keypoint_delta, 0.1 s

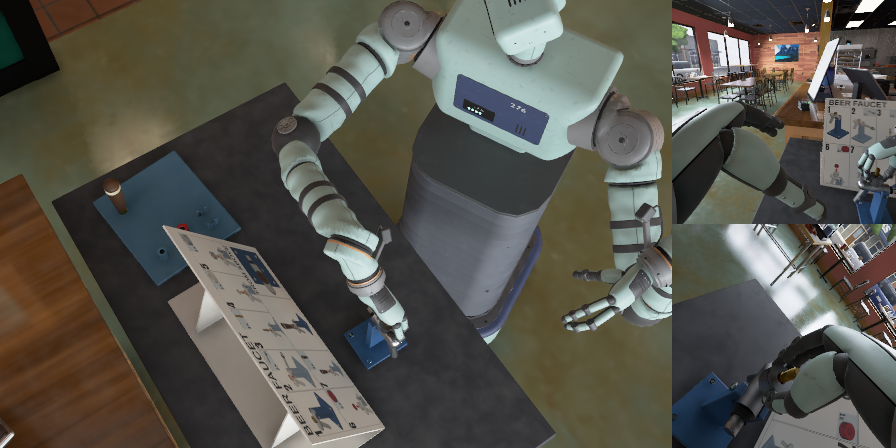R 113 1378 518, -1 100 0, 62 0 -78, 23, tips 11 22 104, 20 57 105, 5 57 104. L 393 1190 492, -77 62 11, 34 26 90, 81, tips 13 10 103, 18 -89 104, 3 -89 105. Base. Camera 1522, 1 89 46, 100 -2 0

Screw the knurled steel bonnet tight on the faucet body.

R500499500520501492481501507t504522493i498489497m499489497 L500500500
